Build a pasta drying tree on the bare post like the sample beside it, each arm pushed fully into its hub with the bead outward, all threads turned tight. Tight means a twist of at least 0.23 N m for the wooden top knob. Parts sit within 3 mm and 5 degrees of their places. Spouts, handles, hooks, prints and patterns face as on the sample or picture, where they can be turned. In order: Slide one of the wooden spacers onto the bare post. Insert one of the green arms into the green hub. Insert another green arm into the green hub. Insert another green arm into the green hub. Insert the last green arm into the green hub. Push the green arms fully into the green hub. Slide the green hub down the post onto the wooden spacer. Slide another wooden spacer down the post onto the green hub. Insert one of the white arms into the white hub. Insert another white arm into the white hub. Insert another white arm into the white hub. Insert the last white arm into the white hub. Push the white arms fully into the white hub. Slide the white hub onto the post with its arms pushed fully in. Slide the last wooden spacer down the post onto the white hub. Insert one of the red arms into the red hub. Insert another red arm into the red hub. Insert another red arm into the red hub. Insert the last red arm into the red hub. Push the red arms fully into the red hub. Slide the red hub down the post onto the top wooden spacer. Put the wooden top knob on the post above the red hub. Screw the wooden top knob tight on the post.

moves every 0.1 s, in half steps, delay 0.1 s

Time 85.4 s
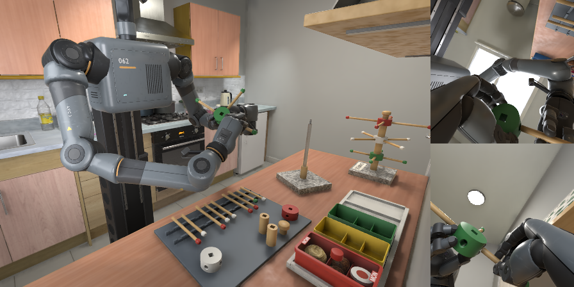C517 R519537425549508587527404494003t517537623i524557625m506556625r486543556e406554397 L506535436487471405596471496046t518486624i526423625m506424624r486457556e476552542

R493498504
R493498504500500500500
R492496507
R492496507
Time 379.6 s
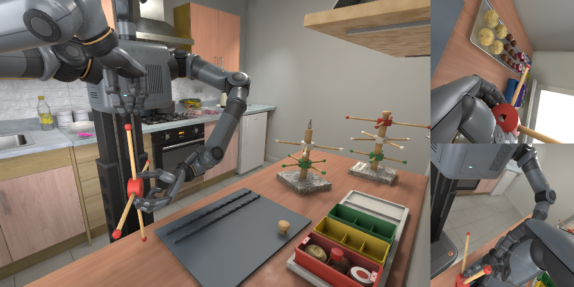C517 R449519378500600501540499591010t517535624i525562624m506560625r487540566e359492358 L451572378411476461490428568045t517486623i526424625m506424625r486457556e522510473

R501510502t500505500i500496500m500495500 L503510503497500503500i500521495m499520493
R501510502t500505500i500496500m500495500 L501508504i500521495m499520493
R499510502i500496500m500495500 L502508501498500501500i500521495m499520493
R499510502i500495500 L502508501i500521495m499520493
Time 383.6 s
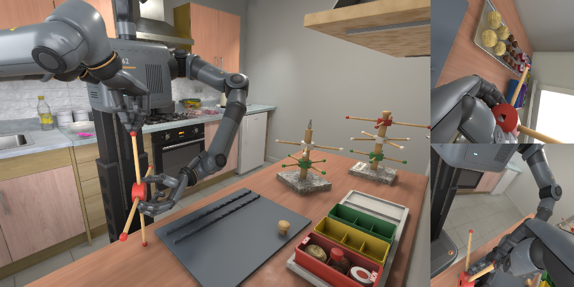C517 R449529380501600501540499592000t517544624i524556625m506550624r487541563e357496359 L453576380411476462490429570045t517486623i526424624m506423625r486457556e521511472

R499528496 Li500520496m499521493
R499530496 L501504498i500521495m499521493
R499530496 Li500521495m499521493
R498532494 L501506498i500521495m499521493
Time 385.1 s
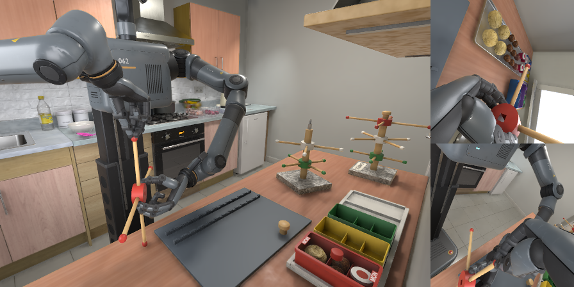C517 R449533380501600501540499592000t518545623i524558626m506550624r487541563e357497359 L452577380411475462490429570046t517486623i526424625m506424625r486457556e520512472

R500528494 L503502497499500496500i500520496m499521493
R498530494 Li500521496m499521493
R498534494 L501506498i500521495m499521493
R498536494 L501508496i500521495m499521492
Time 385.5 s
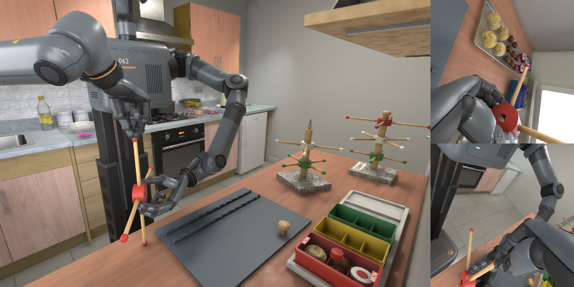C517 R449533380501600501540498592000t518546623i524558626m506550623r487541563e357497359 L453577380410477462488430570046t517486623i526423625m506423625r486457556e521512472

R498538494 L501506496i500521495m499521492
R498538494 L501504496i500521495m499521492
R498536492 Li500521495m499521492
R498536492 Li500521495m499521492
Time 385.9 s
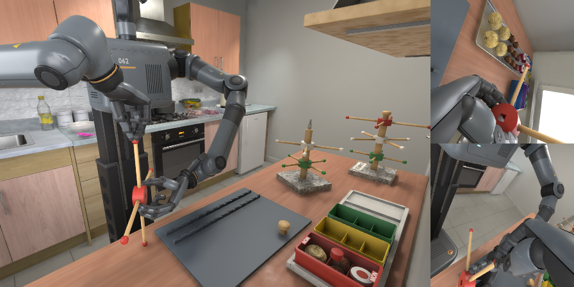C517 R449535380502600501540498592000t518546623i524558626m506550623r487541563e357498359 L453578380410477462488430570045t517485623i526423625m506423625r486457556e520513472

Li500521495m499522492
Li500522495m499522492
Li500522495m499522492
Li500522495m499522492
Li500522495m499522492
R498530494 Li500522495m499522492
R498520494 Li500522495m499522492
R498506494 Li500522495m499522492
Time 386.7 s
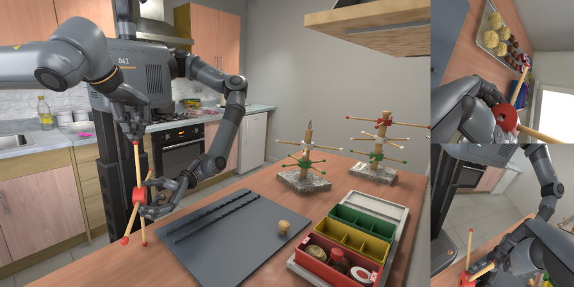C517 R449535380502600501540498592000t518546623i525559626m506550623r487541563e357498359 L453579380410477462488430570045t516485623i526423625m506423625r486457556e520513472

R498486494 Li500522495m499522492
R499476498 Lt506459487i500522495m499522492
R499476502t500501499i500496499m500499500 Li500521495m499522492
R499478502r500499501 Li500521495m499522493
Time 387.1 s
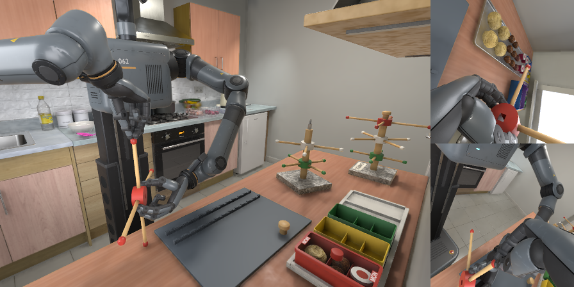C517 R449531379500600501540499591000t518545623i524556625m506550624r487541563e357496359 L453578379410477462488430570045t517485624i526423625m506423624r486457556e520512472

R501472502t500503498i500496498 Li500521495m499521493
R502466501501496504500t500506498i500495498m500498499r500500501 Li500521495m499521493
R505466503503488510500t500509497i500494498m500496498 Li500521495m499521493
R504464501503484510500t501511496i499493498r500500499 Li500521495m499521493
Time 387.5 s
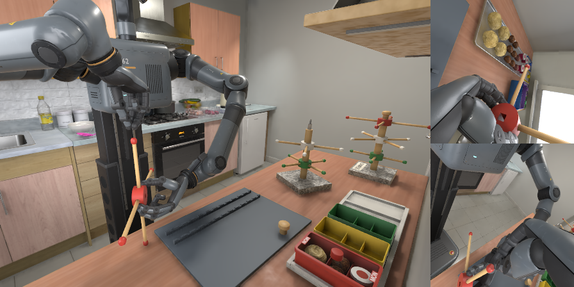C517 R449526379499600501539500592000t518544623i524555625m506550624r487540564e358495358 L453578380410477462488430570045t517485624i526423625m506423624r486457556e520512472

R501458496501484502500t500508497i500495498m500497498r500500497 L502502501i500521495m499521493
R494460493499488496500t500501499i500498499m500501500 L501498502t504459487i500521495m499521493
R490476495498494492500r500501498 L499492502i500521495m499521493
R491492498496498493500 L496484501502500501500i500521495m499521493
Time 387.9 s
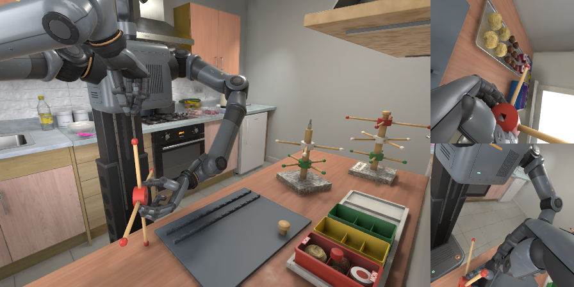C517 R449518379497600501529500596000t517545623i524555625m506550624r487541562e364494356 L453578380410477462488430570045t517485624i526423625m506423624r486457556e520512472

R496500499m500499500 L498478501506498505500i500521495m499521493
L498478501511498509500i500521495m499522493
L497486503519498515500i500521495m499522493
L491492505525498522500i500521495m499521493
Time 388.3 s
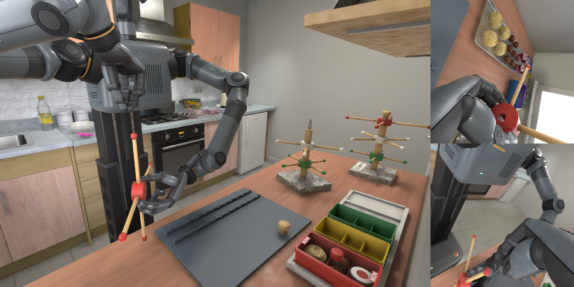C517 R448517378500600500528501596000t518544623i524555625m506550624r487541561e362493356 L452574380412475459491425566045t517485623i526423625m506423624r486457556e522508471

L489492505529496523500i500521495m499522493
L487490504531496520500i500521495m499522493
L488492503530496518500i500521495m499522493
L490492503530496516500i500521495m499522492
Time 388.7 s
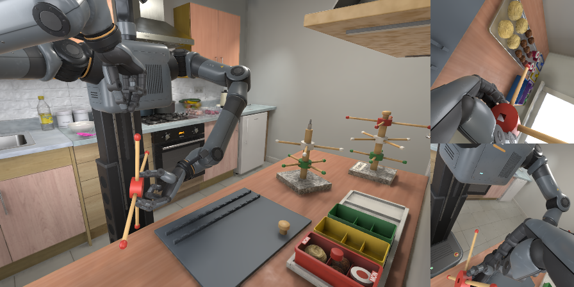C517 R448517378500600500528501596000t518544623i524555625m506550624r487541561e362493356 L451572380418471451502412548045t517485623i526423625m506423625r486457556e522501468

L494490502532494516500i500521495m499522492
L494490502532494516500i500521495m499522493
L494492502532494516500i500521495m499522493
L496494501533494513500i500521495m499522493
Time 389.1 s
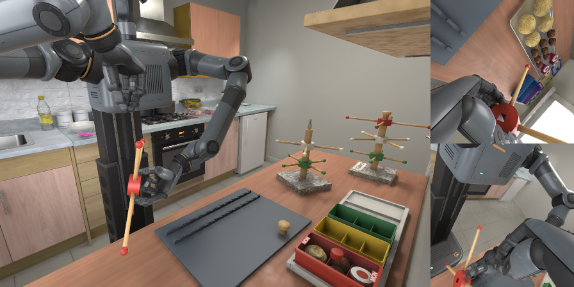C517 R448517378500600500528501596000t518544623i524555625m506550624r487541561e362493356 L450570380423473442511405529045t517485623i526423625m506423624r486457556e521495465

L496494501533494513500t505459487i500521495m499522492
L496494501533492513500i500521495m499522492
L500496500533492513500i500521495m499522493
L500498500532492511500i500521495m499521493
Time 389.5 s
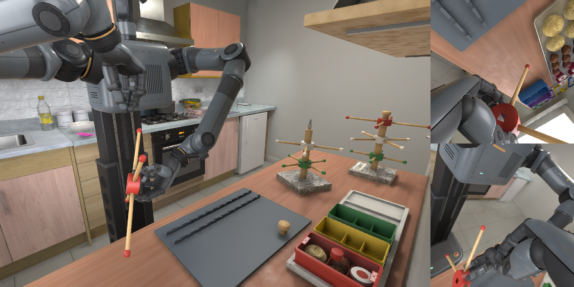C517 R448517378500600500528501596000t518544623i524555625m506550624r487541561e362493356 L449569380430482430521402504045t517485623i526423625m506423624r486457556e516482458

L500498500532492511500i500521495m499521493
L498498501534490511500i500521495m499522493
L500500500534490511500i500521495m499522493
L500502500532490511500i500521495m499522493
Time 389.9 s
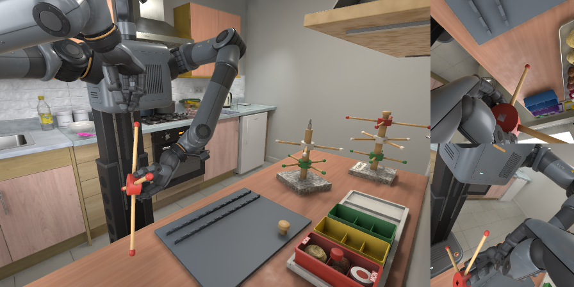C517 R448517378500600500528501596000t518544623i524555625m506550624r487541561e362493356 L449569380437495423530407481045t517485623i526423625m506423625r486457556e509472452

L500502500532490511500i500521495m499522492
L500502500534488509500i500521495m499522492
L500504500534488509500i500521495m499521493e471476486
L498506499532488510500i500521495m499521493
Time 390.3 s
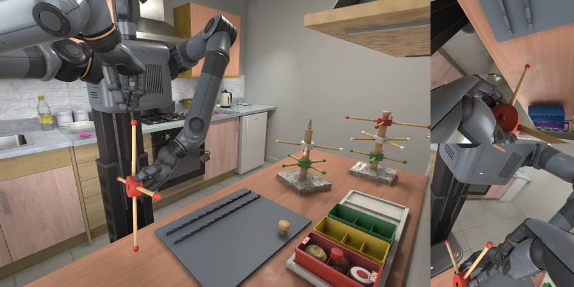C517 R448517378500600500528501596000t518544623i524555625m506550624r487541561e362493356 L450570379443510418540416463045t517485624i526423625m506423624r486457556e501465447

L500506500530488510500i500521495m499521493e481488491
L500504500525490507500i500521495m499522493e488492495
L498504501518492505500i500521495m499522493
L498502501511496503500i500521495m499521493e495498497
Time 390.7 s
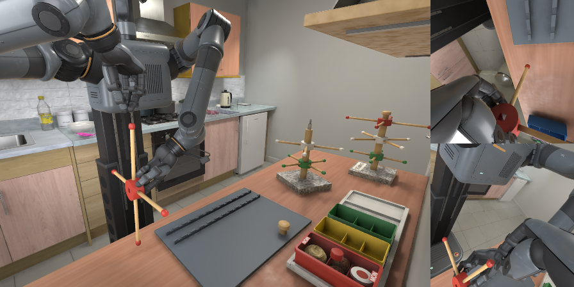C517 R448517378500600500528500596000t518544623i524555625m506550624r487541561e362493356 L450571379449522417548427451045t517485624i526423625m506423624r486457556e498464446

Ri500497499m500501500 Li500521495m499521493
Li500521495m499522493
Li500521495m499522493
Li500521495m499521493
R499502502m500499500 Li500521495m499521493
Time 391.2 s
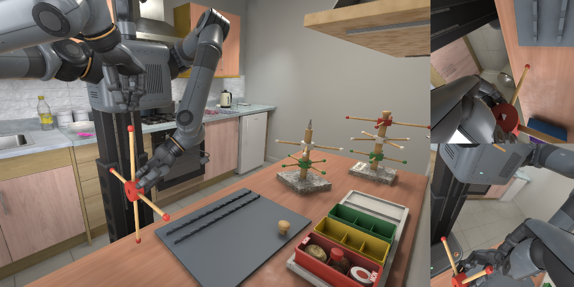C517 R448517378500600500528500596000t518544623i524555625m506551624r487541561e362493356 L450572379450525417550430449045t517485624i526423625m506423625r486457556e498463446

R496506501t500502499 L498500501i500521495m499522493
R494508502 L496500501499500498500i500521495m499522493e507502504
R494510502 L494502502499500496500i500521495m499521493e507502504
R497510503 L493502504500500494500i500521495m499521493e505502503
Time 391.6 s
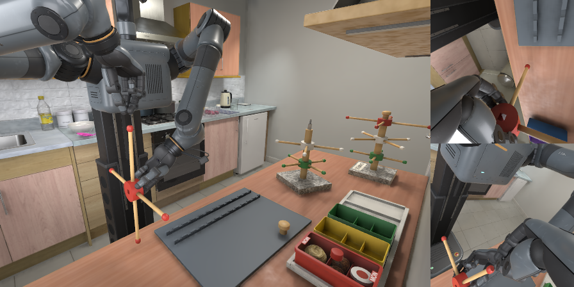C517 R447518378500600500528500596000t518543623i524555625m506550624r487541561e361493357 L449572379450525417549430449045t517485624i526423625m506423625r486457556e498464446

R497510503 L491504505i500521495m499522493
R494510502 L494504502499500496500i500521495m499522493
R494510502 L496504501i500521495m499521493
R494510502 L498504501i500521495m499521493
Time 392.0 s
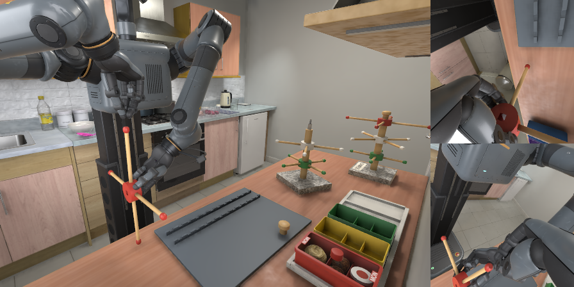C517 R446520378500600500528500596000t518543623i524555625m506550624r487541561e360493357 L448573379451527417547428449045t517485624i526423625m506423625r486457556e499464446

R494510502 L498506501i500521495m499522493
R496510501 L500506500i500521495m499522493
R496510501 L500506500i500521495m499522493
R494510502 L500506500i500521495m499521492
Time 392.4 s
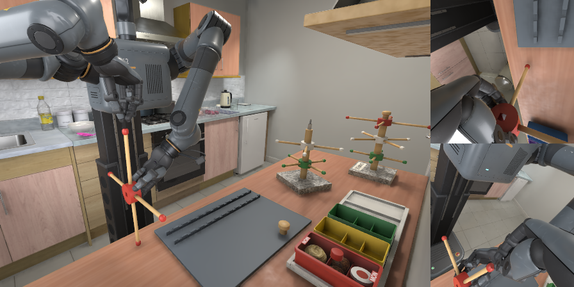C517 R445523379500600500528500596000t518543623i524555625m506550624r487541561e358493358 L447574379451527417547428449045t517485624i526423625m506423625r486457556e499465446

R494508502 L501506502i500521495m499521492
L501506502i500521495m499521493
R501500502 L500506500i500521495m499521493
R500500500 L500500500i500521495m499521493
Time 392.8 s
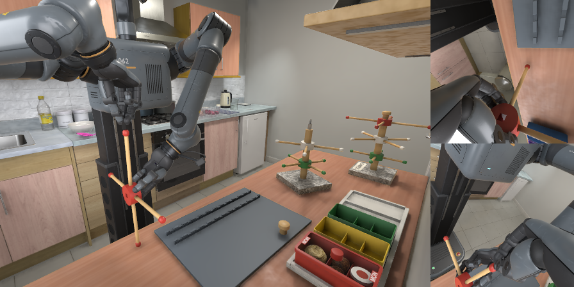C517 R444524379500600500528500596000t518543623i524555625m506550624r487541561e357493359 L447575379451527417547428449045t517486623i526424624m506423624r486457556e499466446

Lt505458487i500520495m499521493
Li500521495m499521493
Li500520495m499521493
Li500520495m499521493
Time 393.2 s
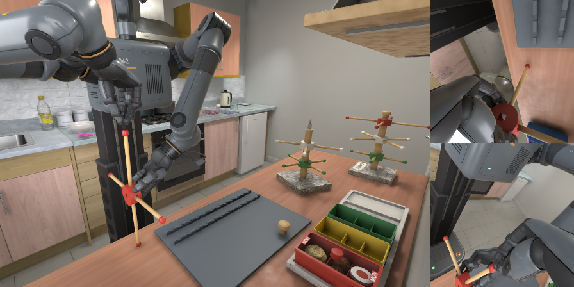C517 R444524379500600500528500596000t518543623i524555625m506550624r487541561e357493359 L447575379451527417547428449045t517485623i526423624m506423624r486457556e499466446

L501500502i500521495m499521493
Li500521495m499521493
R502502499 Li500521495m499521493
R502506499 Li500521495m499521493
R502512499 Li500521495m499521493
R500514500 Li500521495m499521493
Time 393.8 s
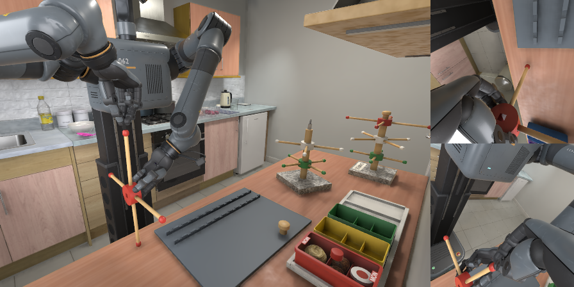C517 R444524379500600500528500596000t518543623i524555625m506550624r487541561e357493358 L447575379451527417547428449045t517485623i526423624m506423624r486457556e499466446

R500514500 Li500521495m499521493
R500512500 Li500521495m499521493
R500508500 Li500521495m499521493
R500506500 Li500521495m499521493
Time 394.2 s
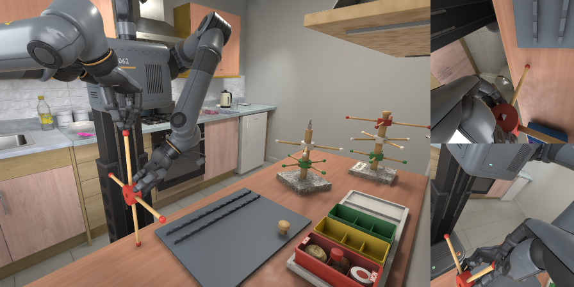C517 R444527379500600500528500596000t518543623i524555625m506550624r487541561e357494359 L447575379451527417547428449045t517485623i526423624m506423624r486457556e499466446

R501506502 Li500521495m499521493
Li500521495m499521493
R500504500t500507499i500496499m500499500r500500501 Li500521495m499521493
Rr500499502 Li500521495m499521493
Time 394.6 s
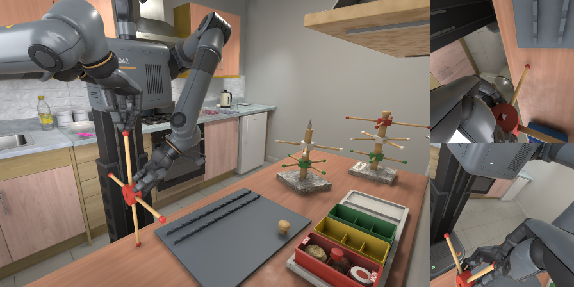C517 R445528379500600500528500596000t518543623i524555625m506549624r487541561e357494359 L447575379451527417547428449045t517485623i526423624m506423624r486457556e499466446

Li500521495m499521493
Rt500507498 Li500521495m499521493
Rm500498499r500500501 Li500521495m499521493
L502498501i500521495m499521493
R499506498 L503498503501500502500i500521495m499521493
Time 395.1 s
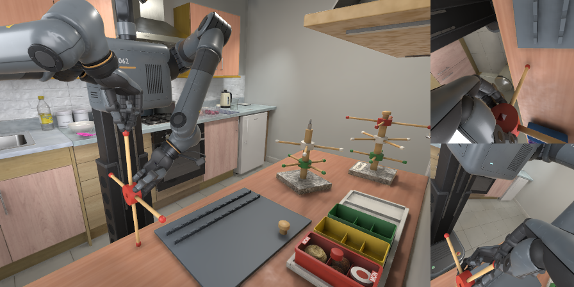C517 R445528379500600500528500596000t518545623i524556625m506550624r487541563e357494359 L447575380451527417547428449045t517485623i526423624m506423624r486457556e499466446

R500510500 Li500521495m499521493
R500514500 Li500521495m499521493
R500518500 Li500521495m499521493
R499520498 L502500499i500521495m499521493
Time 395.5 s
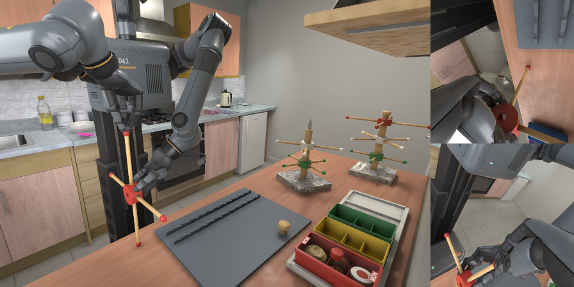C517 R445529379500600500528500596000t518545623i524557625m506549624r487541563e357495359 L448575380451527417547428449045t517485623i526423624m506423624r486457556e499466446

R499524496t500507498m500498499 L501502498i500521495m499521493
R499528496t500508497i499493498 Li500521495m499521493
R498532494 L501504498501500502500i500521495m499521493
R498534494t500509497i499491497m500496499r500500499 Li500521495m499521493
